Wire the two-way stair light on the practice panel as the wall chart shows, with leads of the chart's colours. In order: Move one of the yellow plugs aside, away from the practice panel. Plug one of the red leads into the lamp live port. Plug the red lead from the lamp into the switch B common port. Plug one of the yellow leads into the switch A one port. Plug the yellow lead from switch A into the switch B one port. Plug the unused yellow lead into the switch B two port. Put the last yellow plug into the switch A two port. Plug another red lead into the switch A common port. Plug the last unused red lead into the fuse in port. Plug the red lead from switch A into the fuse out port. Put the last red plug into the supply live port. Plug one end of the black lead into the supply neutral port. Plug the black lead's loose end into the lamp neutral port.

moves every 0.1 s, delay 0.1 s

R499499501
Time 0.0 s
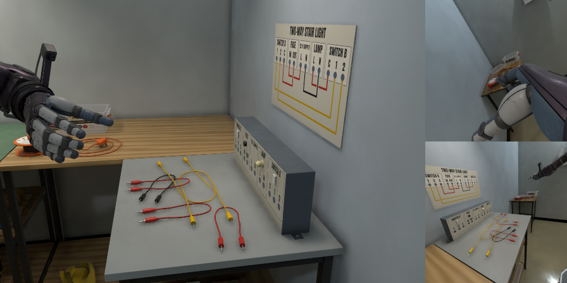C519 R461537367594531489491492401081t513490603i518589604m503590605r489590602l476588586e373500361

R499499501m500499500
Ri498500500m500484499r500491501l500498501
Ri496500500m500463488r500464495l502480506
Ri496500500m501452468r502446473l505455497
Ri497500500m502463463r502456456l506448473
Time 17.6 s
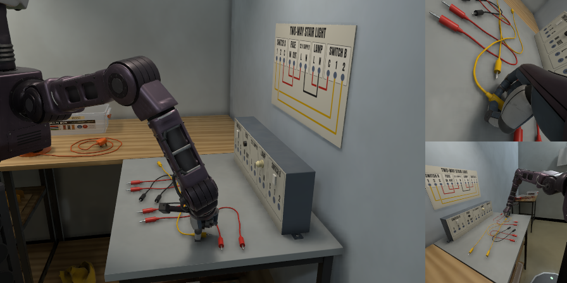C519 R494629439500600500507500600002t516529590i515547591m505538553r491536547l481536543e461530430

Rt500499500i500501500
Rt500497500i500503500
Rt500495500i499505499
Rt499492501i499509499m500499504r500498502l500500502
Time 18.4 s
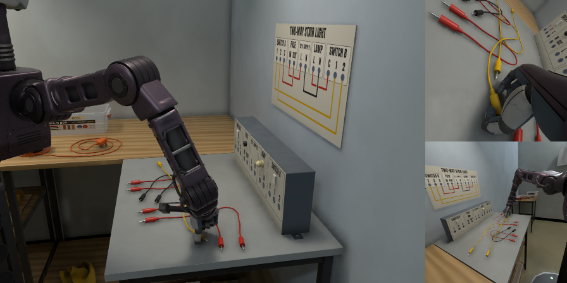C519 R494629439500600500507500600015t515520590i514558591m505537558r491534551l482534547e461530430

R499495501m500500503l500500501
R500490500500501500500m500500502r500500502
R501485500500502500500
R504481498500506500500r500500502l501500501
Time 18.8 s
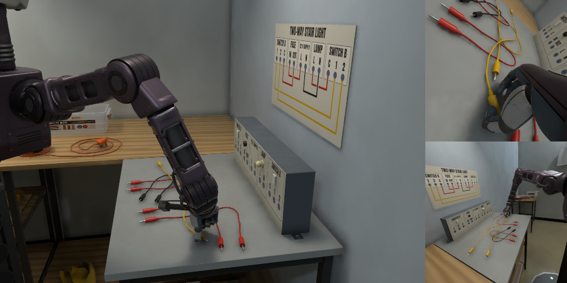C519 R494627439500600500507500600014t514521591i514557591m505537562r491534553l481534548e461529430

R507480496500511500500
R512481493500517500500
R515482490500522500500r500500501
R519484488500527500500l500499501
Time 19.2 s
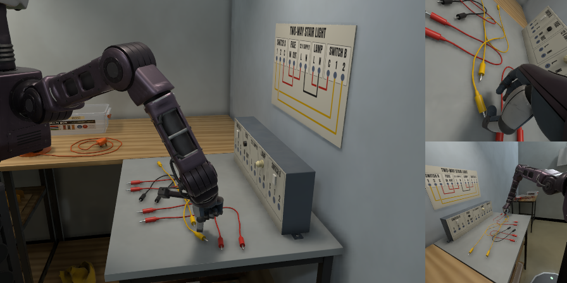C519 R497620437500600500522500598013t515522591i514557591m505537562r491534555l482534549e459523431

R521487487500531500500
R522489486500533500500
R523489485500533500500
R523489485499533500500
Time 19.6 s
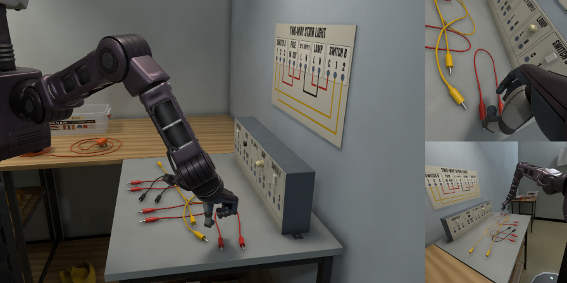C519 R506614432500600500560500580013t515522591i514557591m505537562r491534555l482533550e457519431

R522490486499532499500
R520493488500531499500
R517497489500530500500
R513503491499526500500
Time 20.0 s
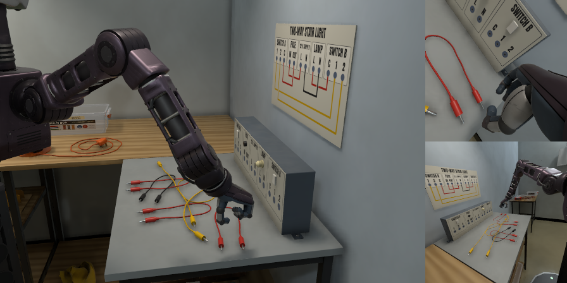C519 R515610426500600500589500545013t515522591i514557591m505537562r491534555l482533550e457516433

R510508494499522499500
R506511497500518499500
R503511498500513500500
R501509500500508500500
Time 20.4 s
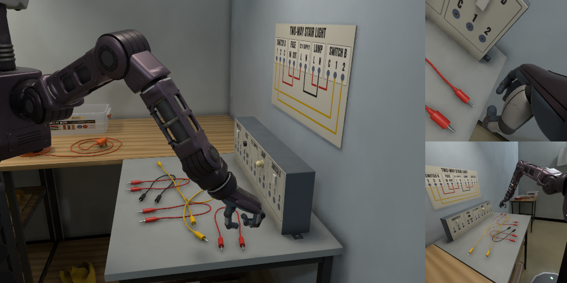C519 R520613422500600500599500513013t515522591i514557591m505537562r491534555l482533550e457518431

R499507501499504500500
hold
R498501501500501500500
hold
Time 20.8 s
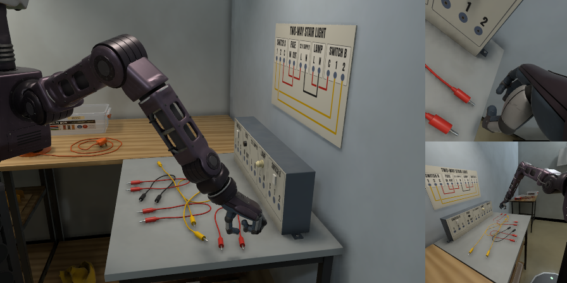C519 R520616422500600500600500505013t515522591i514557591m505537562r491534555l482533550e456521428

R499500502
hold
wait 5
R498503504
R498506507
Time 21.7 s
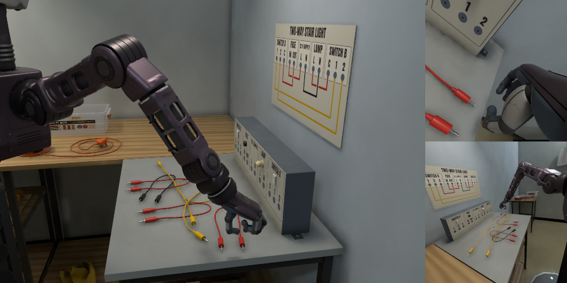C519 R520616422500600500600500505013t515522591i514557591m505537562r491534555l482533550e456521428

R498512512
R498516516
R499519518499499499500
R498521517
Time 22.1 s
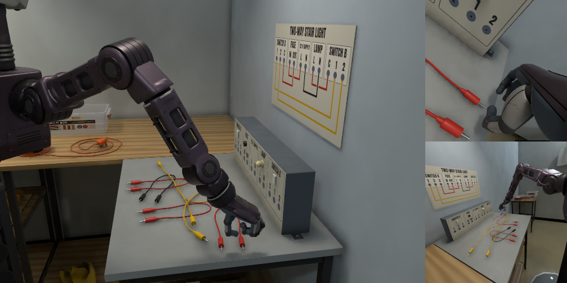C519 R520621426500600500600500505013t515522591i514557591m505537562r491534555l482533550e459522432

R498518512
R499513507t500505500i501495501
R499507503
R499504502i501495500
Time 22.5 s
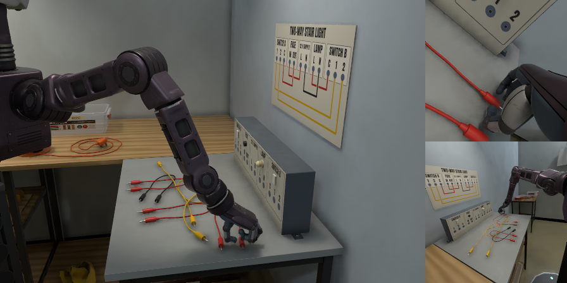C519 R520628431500600499600500506012t515522591i514557592m505537562r491534555l482533550e464527438

R499502501i500494500
Rt500501500i500494500
Rt500501500i500495500
Rt500500499i501497498
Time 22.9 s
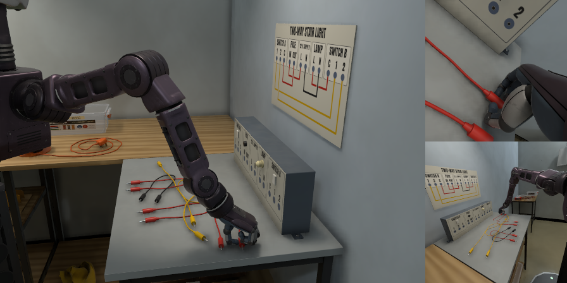C519 R519629431500600500600500506005t515526591i515550592m505537562r491534555l482533550e465528438

Rt501508495i502492494m500500498r500500498l501500498
R499499501t502514492i503487491m500500497
R499497501t502516491i503486491r500500497
R499495501t502516492i503485491m500500497l501500498e501498503
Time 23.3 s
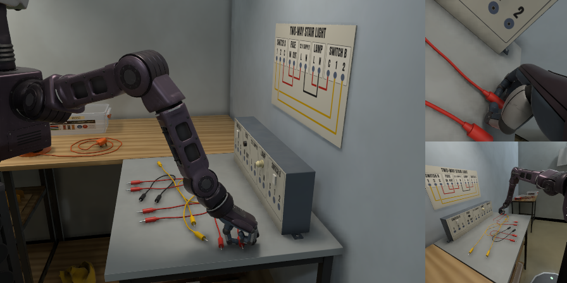C519 R519629431500600500600500506003t515527589i516547590m505537561r491534554l482533549e465528438

R499491501r500500498
R499488502m500500497r500500498l500500498
R500485501t502516492r500500498l500500498
R499484501
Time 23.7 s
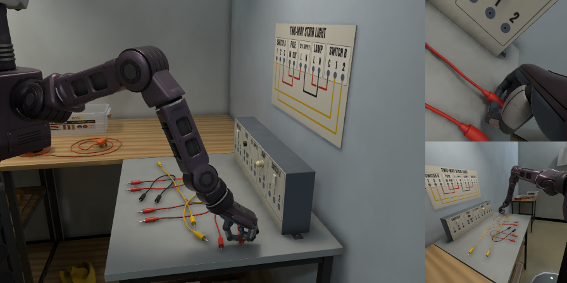C519 R519626431500600500600500506002t515528589i516547591m505537558r491534552l483533547e464525439

R499485501m500500498r500500498l500501498
R499487501
hold
Rm500500498r500501498l500501499
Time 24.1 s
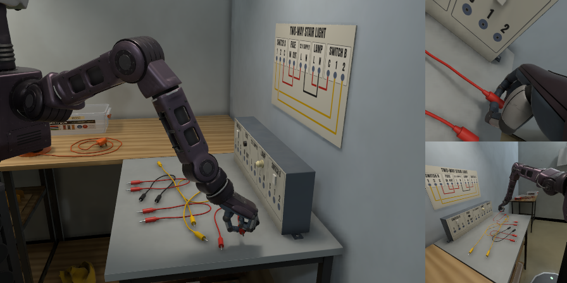C519 R519620431500600500600500506002t514528589i516547591m506537555r492534550l482534544e462520439

hold
R499499501
hold
R499499502500499500500
R499500504500496500500
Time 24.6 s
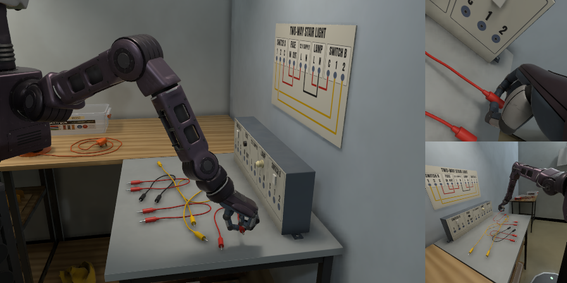C519 R519620431500600500600500506002t514528589i516547591m506537553r492534548l482535543e462520439

R499499506500492500500
R499498509500486500500
R499497513500480500500e493506483
R499498517500474499500e501505498
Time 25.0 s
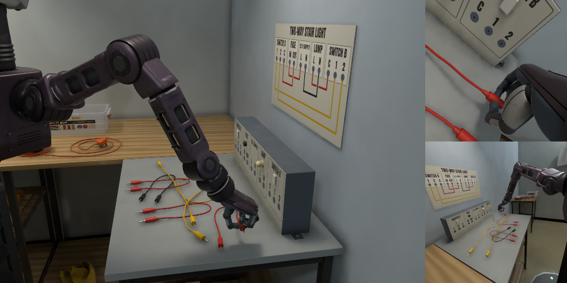C519 R519619433500600500599500517002t514528589i516547591m506537553r492534548l482535543e460521434

R498498520500470500500
R497498523500468500500
R497497523500467501500
R497497522500466500500
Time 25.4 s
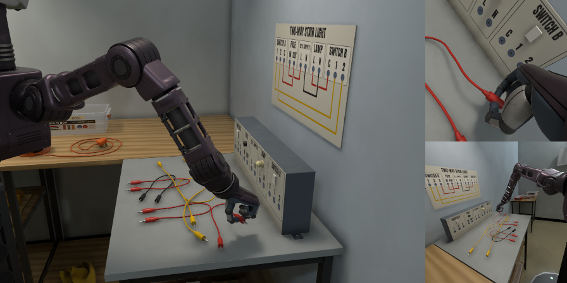C519 R519618442501600500581499559002t514528589i516547591m506537553r492534548l482535543e462523437

R497497521500467500500
R497497522500468500500e510511512
R497498525500469500500
R497500530500470500500
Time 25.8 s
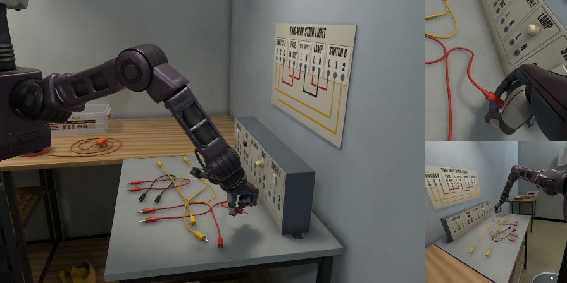C519 R518617451501600500545500589002t514528589i516547591m506537553r492534548l482535543e466526442

R496501535500473500500
R496502540500476500500e510509520
R496503546500478500500e511508527
R495506550500480500500e511509530
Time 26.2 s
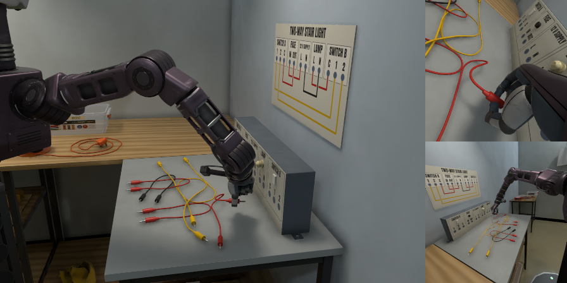C519 R517618463500600500512500599002t514528589i516547591m506537553r492534548l482535543e469529447

R495508549501482500500
R495510543501485500500
R497512532500489500500
R497513523500492500500
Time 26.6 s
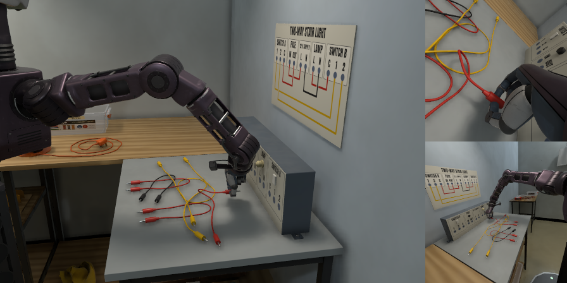C519 R515622483500600500486500599002t514528589i516547591m506537553r492534548l482535543e473533459

R498513515500495500500
R499512507
R499509502
R499505499501500499500
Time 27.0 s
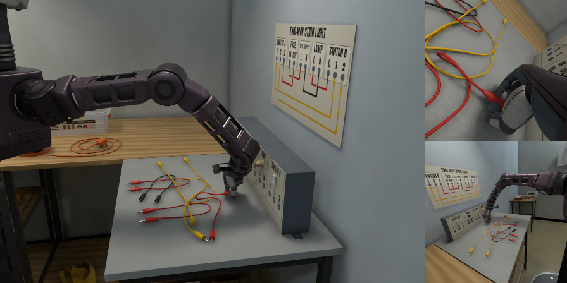C519 R515628490500600500478500598002t514528589i516547591m506537553r492534548l482535543e475539464

hold
hold
hold
Rt503516492m500501499r500501499l500501499
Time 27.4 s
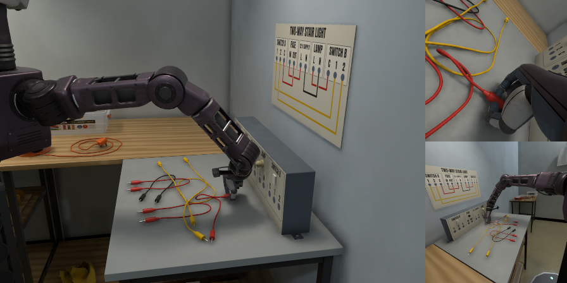C519 R515629490500600500478500598002t514528589i516547591m506537553r492534548l482535543e475540463

hold
R499499499
hold
hold
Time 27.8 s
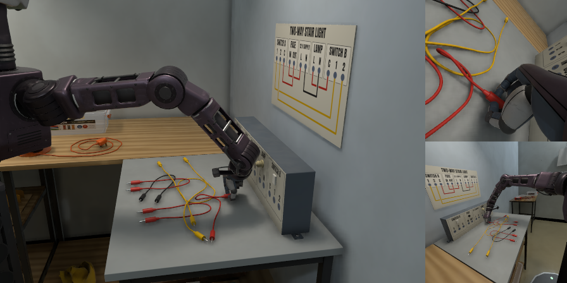C519 R515629489500600500478500598002t515528589i516547591m506538552r492535547l481535543e475540463

hold
Rt502508497i502492496
Rt500499500i500499500
Rt500498500i499502500
Rt499496499i498504499
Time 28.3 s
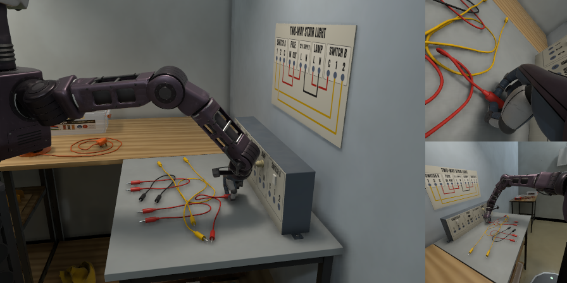C519 R515629489500600500478500598004t515527590i516548592m506538552r492535547l481536543e475540463

Rt499493500i498509499m500499502r500500501l500500501
Rt499492501i499510500m500499505r500499505l501498503
Rt500497501i499506500r500499504l501498505
Rt501501500m500500505l500499503
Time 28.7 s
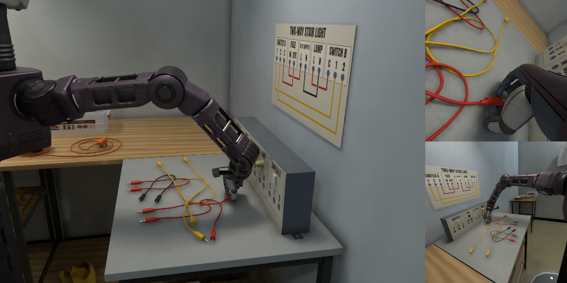C519 R515629489500600500478500598014t514520590i514556591m506537554r492535548l481535544e475540463

R499497500i500499500m500500505r500500502l501498503
R499494500t500502500m500500505l500499502
R498489500r500500502l501499502
R498484500500502500500r500500502
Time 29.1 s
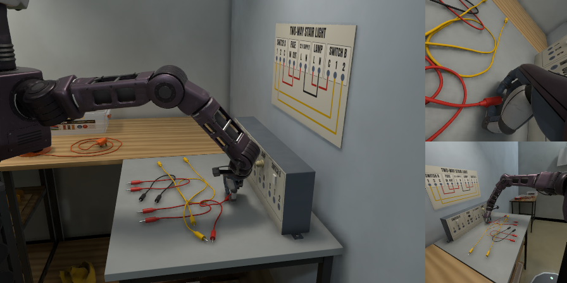C519 R515628489500600500478500598014t515521590i514557591m506537561r492534552l482532548e474539463

R498480498499506501500l500500501
R498480495499511502500r500500502l500500501
R496483492500518502500
R495488489500525502500
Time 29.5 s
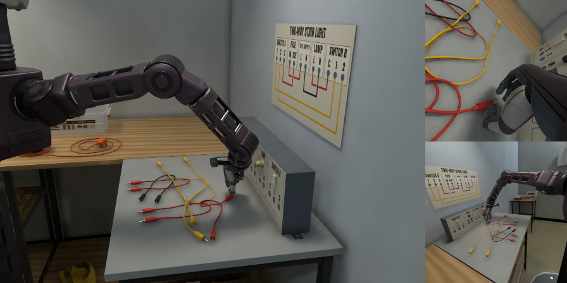C519 R515621488499600500486500599013t514522590i514557591m506537562r492534554l482532549e473532461

R495492487500530503500
R495495486500532503500
R494497485501532503500
R494497485501532503500
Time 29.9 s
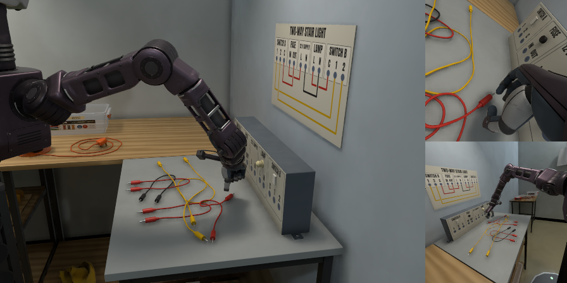C519 R513617483495600501526500597013t514522590i514557591m506537562r492534555l482532550e469523455

R494496486502533503500e489488481
R495496486502533503500e487491475
R495497488502527502500e487497471
R495498491501519501500
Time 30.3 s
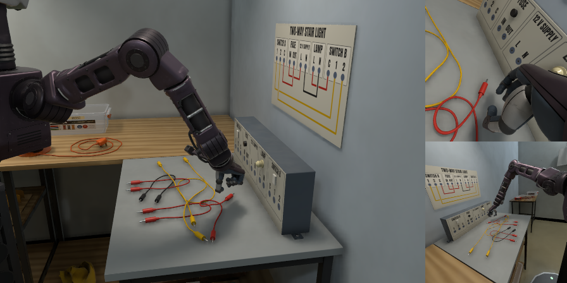C519 R511616477493600507567500574013t514522590i514557591m506537562r492534555l482532550e464518445

R497498494501513501500
R498498494501511500500
R497498495500511500500
R495499497501511501500
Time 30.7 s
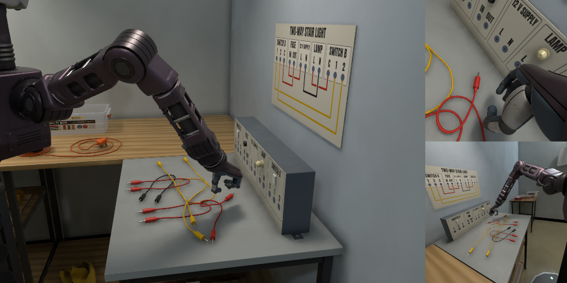C519 R510615474494599510582499557013t514522590i514557591m506537562r492534555l482532550e459520433

R495499496501515501500
R496498492502523501500
R495496489503530500500
R494495487503533500500
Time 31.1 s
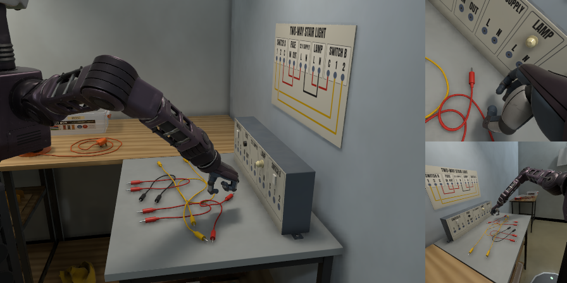C519 R508615471494599514593500537013t514522590i514557591m506537562r492534555l482532550e452531418

R494495487503533500500
R494496487504533500500
R494496487504534499500
R494497487503534499500
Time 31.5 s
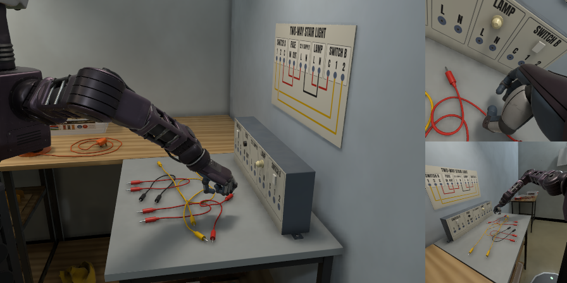C519 R506613465502598520600500490013t514522590i514557591m506537562r492534555l482532550e448535412

R494497487503533499500
R493497487503532499500
R493497488503532498500
R494496488502533498500e509501508
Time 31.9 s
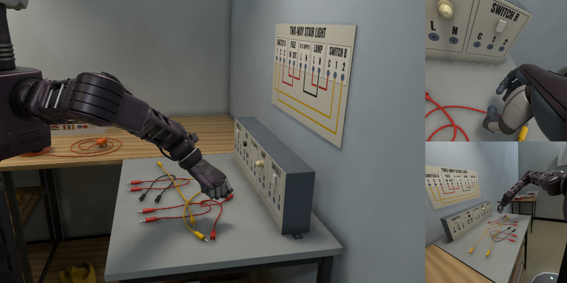C519 R504612459513597521584500446013t514522590i514557591m506537562r492534555l482532550e448537412

R494496488502533498500e511496511
R493497488501532497500e512492513
R494497489501531497500e515485520
R495497490501530497500e516478525
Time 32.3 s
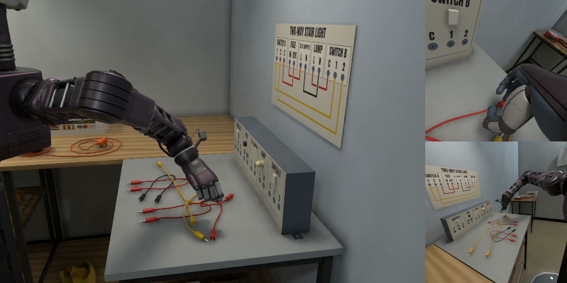C519 R502611454525596515551500414013t514522590i514557591m506537562r492534555l482532550e452536416

R495497490501530497500e515476527
R494497490500530497500e513479527
R494497489500530497500e512483526
R495498490500527497500e509488521
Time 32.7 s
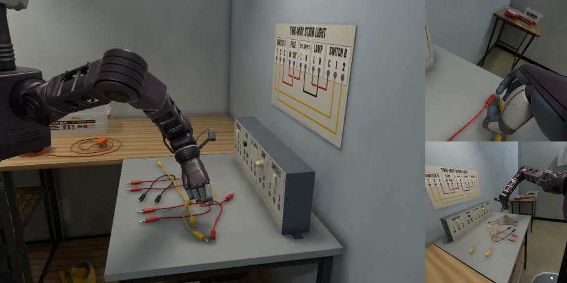C519 R500609449534594503510500400013t514522590i514557591m506537562r492534555l482532550e458527427

R496498492500522498500e507493516
R497498495499516498500e505496511
R498498497499510499500e503498506
hold
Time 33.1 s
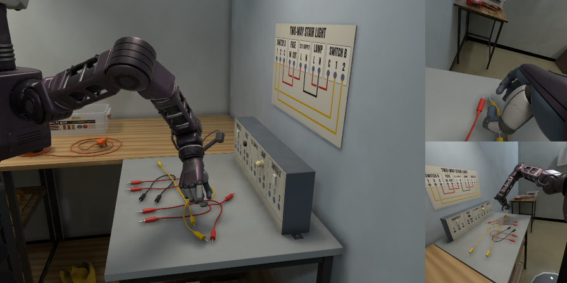C519 R499609445536593491477500403013t514522590i514557591m506537562r492534555l482532550e461523434

hold
hold
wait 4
B499500501
B497498509
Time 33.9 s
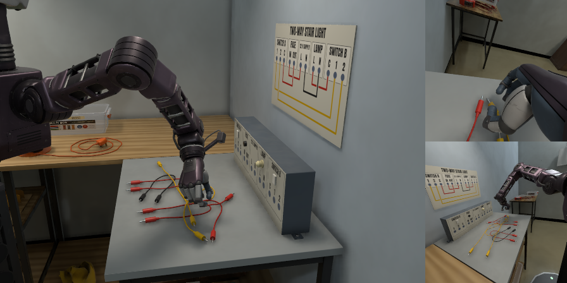C519 R499609444536593490474500404013t514522590i514557591m506537562r492534555l482532550e461523434

B491494522
B485490536
B480487549
B477483560
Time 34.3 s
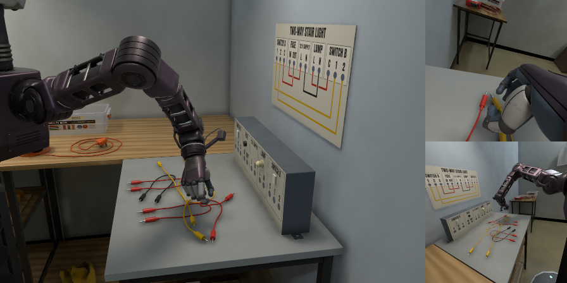C519 R501609449536593492480499402013t514522590i514557591m506537562r492534555l482532550e463523436

B473481568
B471480572
R499500500 B472480572
B473480571
